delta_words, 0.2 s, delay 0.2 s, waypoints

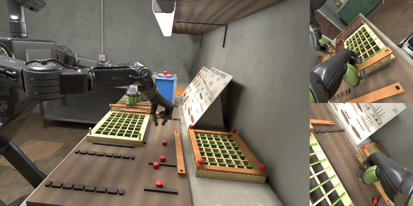R 42 298 726, -1 100 0, 91 1 41, 7, tips 15 31 124, 15 63 125, 6 43 74, -10 40 66, -22 39 60. L -108 317 944, 1 100 0, 5 0 100, 9, tips 18 -30 107, 19 -63 108, 6 -45 62, -10 -43 56, -22 -42 51. Base. Camera 1232, 2 28 96, 100 -7 0

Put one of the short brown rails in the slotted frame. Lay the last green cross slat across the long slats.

R right 36 near 43 cw 13 open 1t500499500i500500500m500500500r500500500l500500499 L right 0 tipaway 0 close 9t500496498i501508496m500501501r500501501l501502502 B500500500
